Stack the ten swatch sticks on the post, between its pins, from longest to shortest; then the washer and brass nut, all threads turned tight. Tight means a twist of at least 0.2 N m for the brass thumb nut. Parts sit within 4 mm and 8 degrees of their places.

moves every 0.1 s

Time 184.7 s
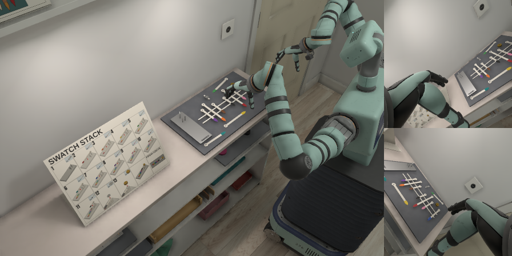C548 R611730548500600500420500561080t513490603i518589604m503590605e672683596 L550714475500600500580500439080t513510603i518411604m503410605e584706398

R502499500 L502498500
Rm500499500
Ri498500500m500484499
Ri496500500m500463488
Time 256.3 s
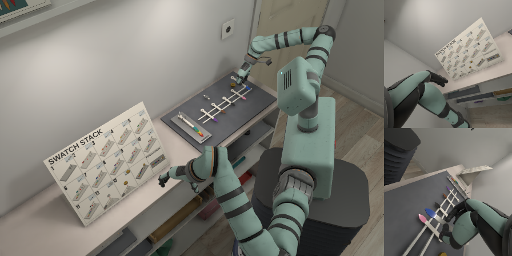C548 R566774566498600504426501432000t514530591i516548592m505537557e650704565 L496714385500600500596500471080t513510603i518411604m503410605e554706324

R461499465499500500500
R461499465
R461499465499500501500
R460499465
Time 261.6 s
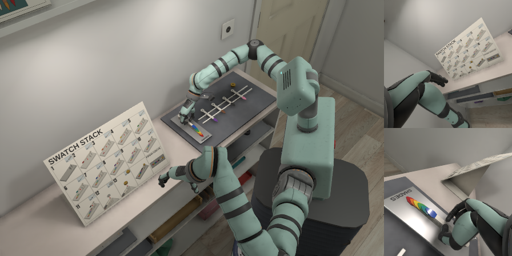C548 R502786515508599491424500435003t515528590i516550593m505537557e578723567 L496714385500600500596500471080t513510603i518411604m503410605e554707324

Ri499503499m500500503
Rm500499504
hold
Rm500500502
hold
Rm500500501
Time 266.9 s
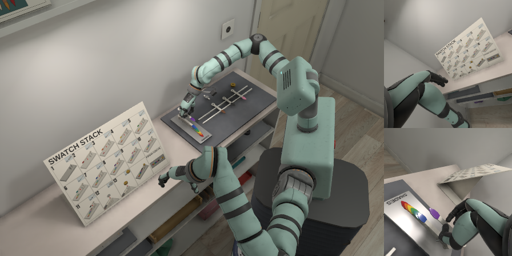C548 R501775515500600500426500433000t515529590i515548591m505536557e580715567 L496714385500600500596500471080t513510603i518411604m503410605e554707324

hold
hold
R501503501499501499500
R501506501498501499500
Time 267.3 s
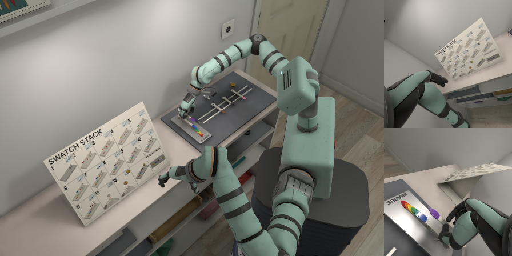C548 R501777516501600499425500433000t515529590i515548591m505536557e580716567 L496714385500600500596500471080t513510603i518411604m503410605e554707324

R501506501498501499500
R501504500
R501503500
R501503500
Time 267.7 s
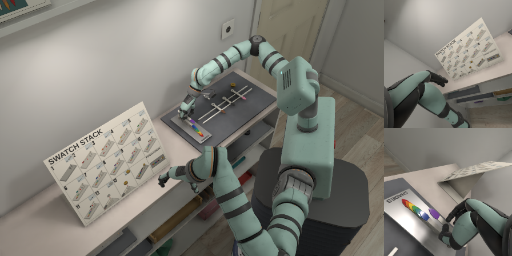C548 R501779516502600498425500434000t515529590i515548591m505536557e580717567 L496714385500600500596500471080t513510603i518411604m503410605e554707324

R501504500
R501504500
hold
hold
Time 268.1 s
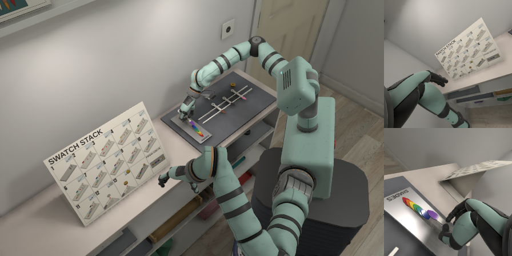C548 R501781516502600498425500434000t515529590i515548591m505536557e579718567 L496714385500600500596500471080t513510603i518411604m503410605e554707324

hold
hold
hold
R501494500
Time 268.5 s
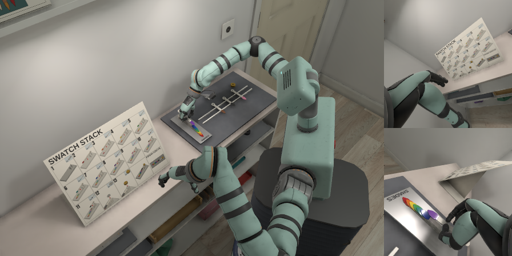C548 R501780516502600498425500434000t515529590i515548591m505536557e579718567 L496714385500600500596500471080t513510603i518411604m503410605e554707324

R501490500
hold
R502497500
hold
R501498500
hold
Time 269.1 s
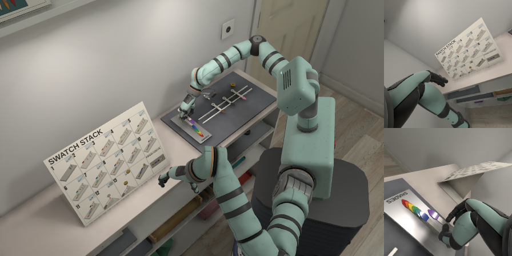C548 R501778516502600498425500434000t515529590i515548591m505536557e580717567 L496714385500600500596500471080t513510603i518411604m503410605e554707324

hold
R501497500497500497500
R500496500493500494500
R500499500495500495500
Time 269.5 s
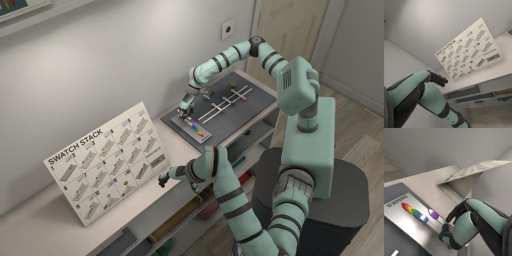C548 R501778515507599492425500434000t515529590i515548591m505536557e579718567 L496714385500600500596500471080t513510603i518411604m503410605e554707324

R501502500498500498500
R502503500
R502503500
R501504501
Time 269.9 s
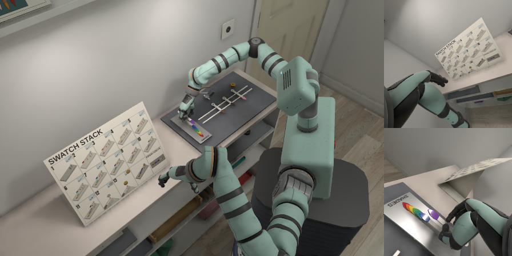C548 R501780515508599491425500434000t515529590i515548591m505536557e579720567 L496714385500600500596500471080t513510603i518411604m503410605e554707324

R501504501
hold
hold
hold
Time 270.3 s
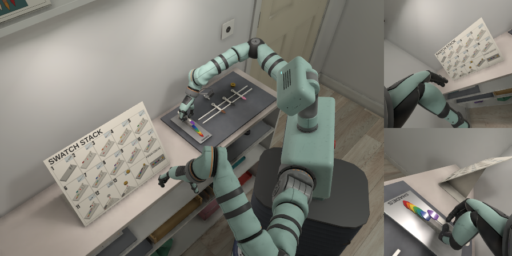C548 R501781516508599491425500434000t515529590i515548591m505536557e578721567 L496714385500600500596500471080t513510603i518411604m503410605e554707324

hold
hold
R501507500500501500500
R501515500
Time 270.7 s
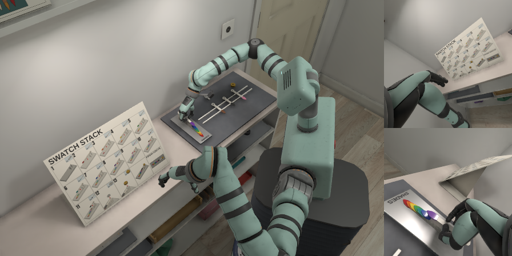C548 R501783515508599491424500435000t515529590i515548591m505536557e578721567 L496714385500600500596500471080t513510603i518411604m503410605e554707324

R501511500t500501500i500499500
Rt500499500i500501500
Rt500498500i500502500
Rt500497500i500503500
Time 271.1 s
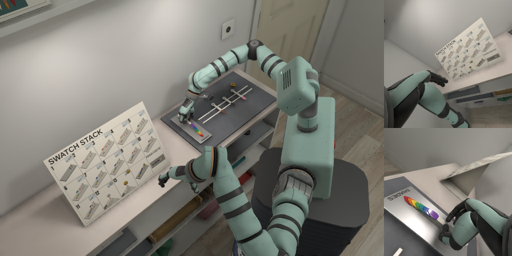C548 R501785515508599491424500435002t515528590i515549591m505536557e578723567 L496714385500600500596500471080t513510603i518411604m503410605e554707324

Rt500498500i499503500m500500502
Rm500500503
Rm500500504
Ri500501500m500500502
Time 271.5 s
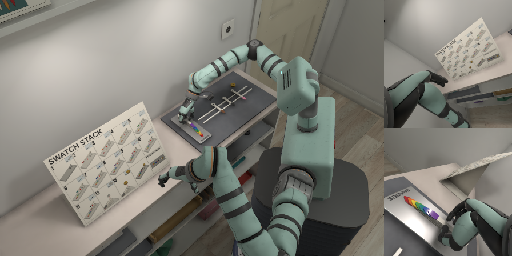C548 R501785516508599491424500435005t515527590i515552591m505536561e578723567 L496714385500600500596500471080t513510603i518411604m503410605e554707324

Rm500500502
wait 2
R504485501505500505500e503485500
R511474505509500508500
R529480519507500506500
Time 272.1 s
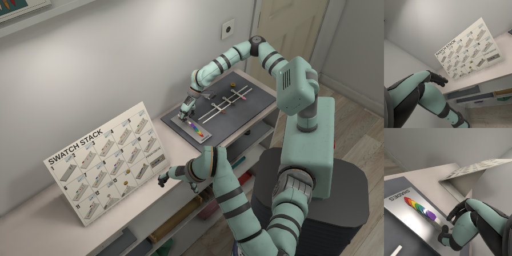C548 R503780517502600498424500435005t515526590i515552591m505536562e581717568 L496714385500600500596500471080t513510603i518411604m503410605e554707324

R546492535503499503500
R554498543501499501500
R557499544501499500500
R557500544501499500500
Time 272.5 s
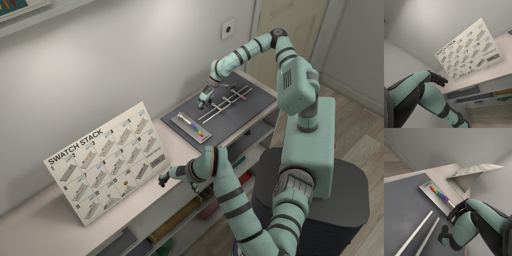C548 R525778533498600502425499434005t515526590i515552591m505536562e607713575 L496714385500600500596500471080t513510603i518411604m503410605e554707324

R556499543501498500500
R556499543501498500500
R556500543501499500500
R554502542501499500500
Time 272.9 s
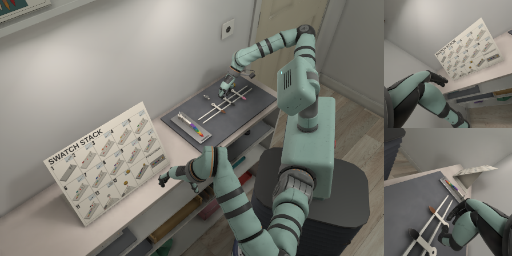C548 R549778552496600504426499433005t515526590i515552591m505536562e634707572 L496714385500600500596500471080t513510603i518411604m503410605e554706324

R550505539e538493486
R538508530
R526510520501499499500
R514507511
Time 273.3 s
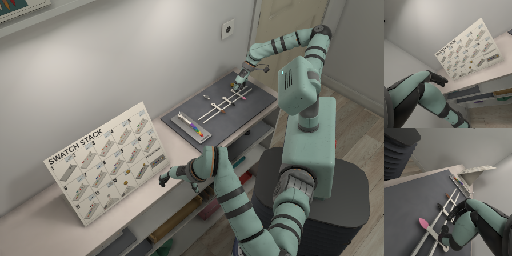C548 R566782565495600504427500432005t515526590i515552591m505536562e647705567 L497714385500600500596500471080t513510603i518411604m503410605e554706324

hold
R501499500500500500500
hold
hold
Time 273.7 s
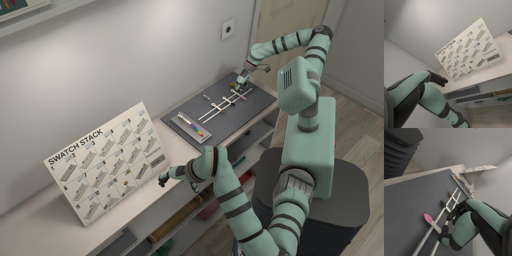C548 R567783566496600505427500432005t515526590i515552591m505536562e647705567 L496714385500600500596500471080t513510603i518411604m503410605e554706324

hold
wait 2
R500499498
hold
hold
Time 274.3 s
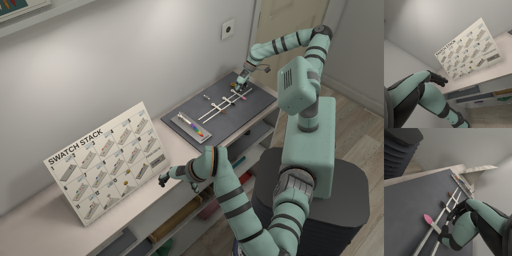C548 R567783565496600505427500432005t515526590i515552591m505536562e647705567 L496714385500600500596500471080t513510603i518411604m503410605e554706324

R501498500
hold
R501504500
R501514500
R501518500
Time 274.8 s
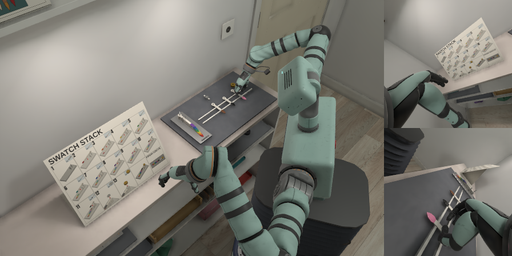C548 R567787566496600504427500432005t515526590i515552591m505536562e646706568 L496714385500600500596500471080t513510603i518411604m503410605e554706324

R501517500
R501512500
hold
hold
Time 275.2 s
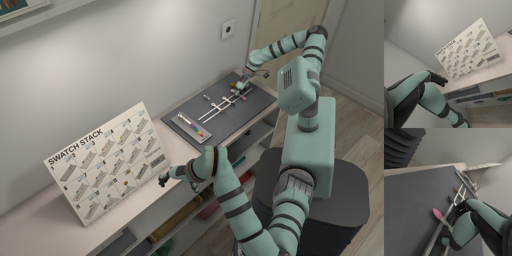C548 R567791566496600504427500432005t515526590i515552591m505536562e643707569 L496714385500600500596500471080t513510603i518411604m503410605e554706324

Rt500502500i500498500
Rt500505500i500496500
hold
Ri500496500
Rt500502500i500496500
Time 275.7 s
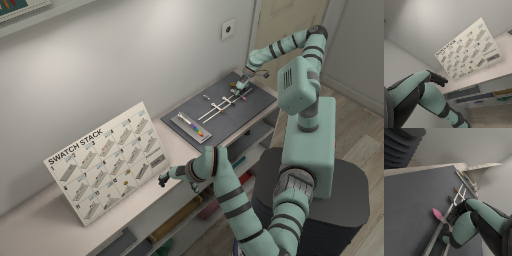C548 R567791566496600505427500432000t515530590i515549592m505536562e643706569 L496714385500600500596500471080t513510603i518411604m503410605e554706324

Rt500499499i500499499
Rt500500499i500499499m500500498
Rt500502499i500497499
Rm500500497
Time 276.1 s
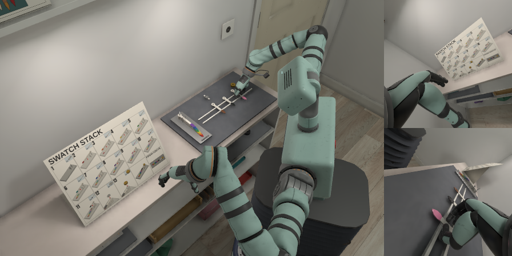C548 R567791566496600505427500432000t514530590i515548591m505536560e643707569 L496714385500600500596500471080t513510603i518411604m503410605e554706324

hold
Rm500500498
R501498499m500501498
R501488499
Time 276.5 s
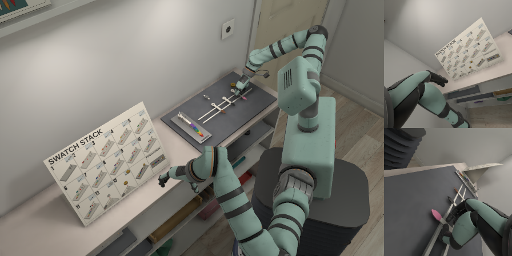C548 R567791566496600505427500432000t514530591i515548592m505537558e643706569 L496714385500600500596500471080t513510603i518411604m503410605e554706324

R500476499
R496466496
R490462491
R477472482499501499500
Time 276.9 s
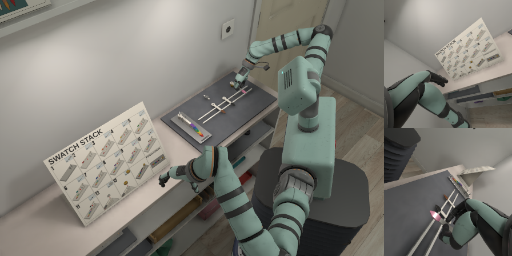C548 R564777563496600505427500432000t514530591i515548592m505537557e647704567 L497714385500600500596500471080t513510603i518411604m503410605e554706324

R464487473
R458495468
R456498466499500500500
R456499465499500500500
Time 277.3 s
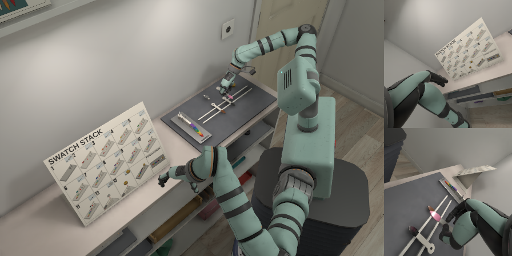C548 R545775549498600503426501432000t514530591i515548592m505537557e632707573 L496714385500600500596500471080t513510603i518411604m503410605e554706324

R456499465499500500500
R457499465
R457500466499501500500e447509500
R456500466
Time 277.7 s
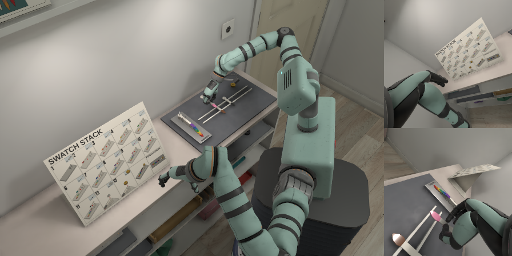C548 R525775535500600502426501433000t514530591i515548592m505537557e610713576 L496714385500600500596500471080t513510603i518411604m503410605e554706324

R456499466499500500500
R457499466
R459499468499500501500
R466500473
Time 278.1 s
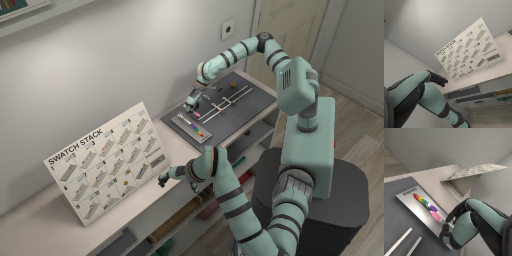C548 R506776521501600500426501433000t514530591i515548592m505537557e588716571 L496714385500600500596500471080t513510603i518411604m503410605e554707324

R474500479
R486499488
R496499496
hold
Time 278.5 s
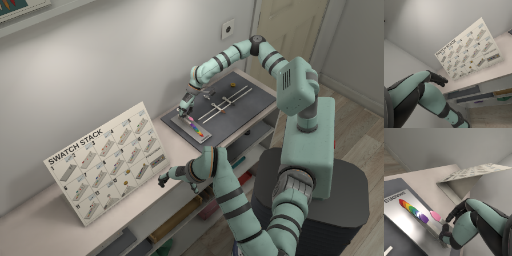C548 R500776516500600500426500433000t514530591i515548592m505537557e580717567 L496714385500600500596500471080t513510603i518411604m503410605e554707324

hold
hold
hold
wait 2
R502498501
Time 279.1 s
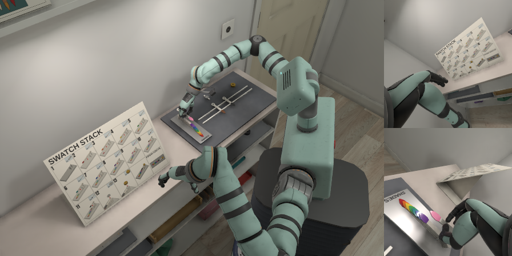C548 R500776516500600500426500433000t514530591i515548592m505537557e580717567 L496714385500600500596500471080t513510603i518411604m503410605e554707324

hold
hold
R501499501
hold
R501499500499501499500
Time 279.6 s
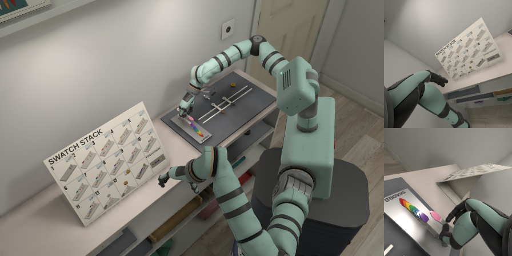C548 R500776517500600500426500433000t514530591i515548592m505537557e580717567 L496714385500600500596500471080t513510603i518411604m503410605e554707324

R501501500498503497500
R501504500497505496500
R501504500497504498500
R501503500
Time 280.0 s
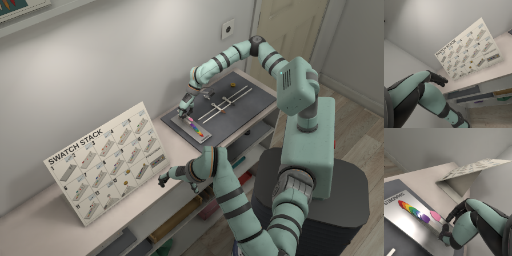C548 R500778516504600496423501437000t514530591i515548592m505537557e579718567 L496714385500600500596500471080t513510603i518411604m503410605e554707324

R502503500
R502504500
R501504500
R501503500
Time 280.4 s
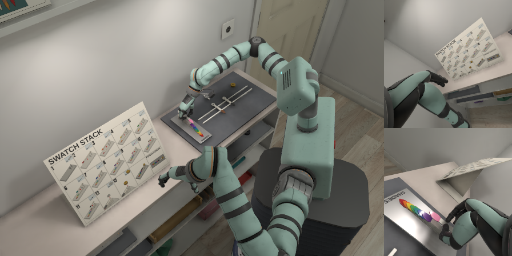C548 R500780516504600496422500437000t514530591i515548592m505537557e579719567 L496714385500600500596500471080t513510603i518411604m503410605e554707324

R501501500
hold
hold
hold
hold
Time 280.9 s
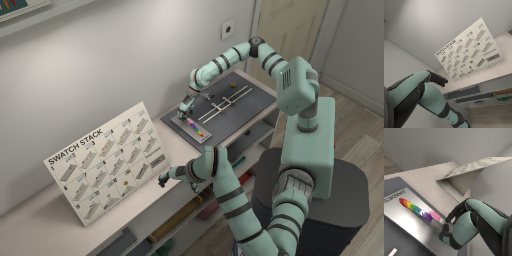C548 R500780516504600496422500437000t514530591i515548592m505537557e579719567 L496714385500600500596500471080t513510603i518411604m503410605e554707324

R501507501499500499500t501502499
R501514501497500497500i500499499e495507498
R501509500t500501500e496505498
R501502500t500499500i500501500
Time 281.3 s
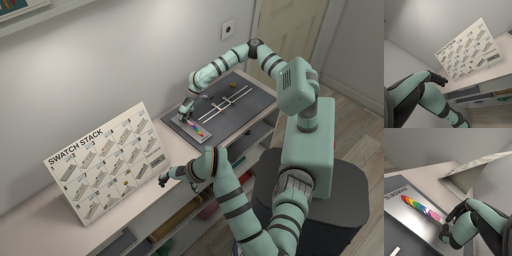C548 R500785516506600493422501437001t515530590i515548592m505537557e578721567 L496714385500600500596500471080t513510603i518411604m503410605e554707324

hold
Rt500497500i500503500
Rt500497500
Ri500503500m500500502
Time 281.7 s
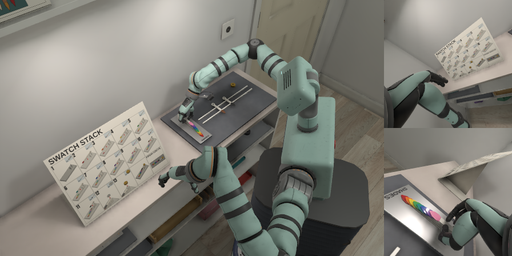C548 R501785516506600493422501437004t515527591i515550592m505537557e578721567 L496714385500600500596500471080t513510603i518411604m503410605e554707324

Rt500499500m500499504
hold
Rm500500503
hold
hold
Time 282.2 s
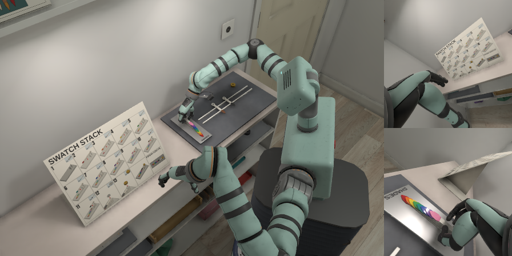C548 R501785516506600493422501437005t515526591i515552592m505537561e578721567 L496714385500600500596500471080t513510603i518411604m503410605e554707324

R504486501503500503500m500500501
R510475504507500506500
R527480515506499506500
R545491527503498503500
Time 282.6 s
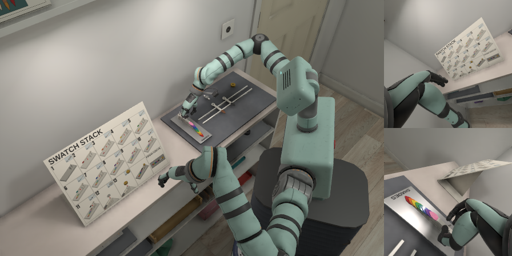C548 R506778520499600501423500436005t515526591i515552592m505537562e585716570 L496714384500600500596500471080t513510603i518411604m503410605e554707324

R554497534502497501500
R556499536502497501500
R553503534501498501500
R548507530501498500500
